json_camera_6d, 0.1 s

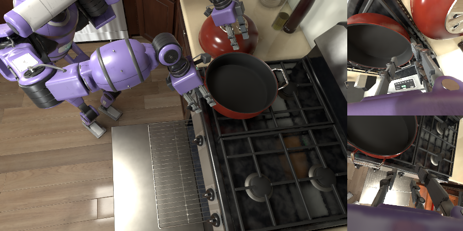R 99 -58 779, 47 48 74, 17 77 -61, 46. L 256 -305 905, 48 56 68, 35 -83 44, 46. Camera 1800, 5 -42 -91
{"right": {"position": [0.099, -0.058, 0.779], "rotation": [0.863, -0.419, -0.282, 0.174, 0.770, -0.613], "gripper": 0.046}, "left": {"position": [0.256, -0.305, 0.905], "rotation": [-0.805, -0.026, 0.592, 0.347, -0.831, 0.435], "gripper": 0.046}}

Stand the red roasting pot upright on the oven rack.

{"right": {"position": [0.152, -0.058, 0.793], "rotation": [0.841, -0.243, -0.483, -0.074, 0.833, -0.549], "gripper": 0.046}, "left": {"position": [0.282, -0.303, 0.916], "rotation": [-0.779, 0.041, 0.626, 0.324, -0.829, 0.457], "gripper": 0.046}}
